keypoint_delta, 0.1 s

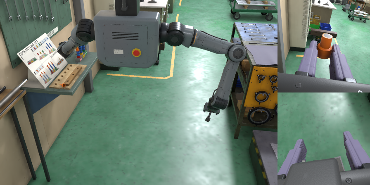R 474 1055 1426, 15 74 65, 96 5 -29, 70. L -427 763 2188, 26 11 96, 97 -1 -26, 26. Base. Camera 1791, 0 53 85, 100 1 0

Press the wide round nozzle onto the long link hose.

R500500500 L500500500475500507524499494 B500500500
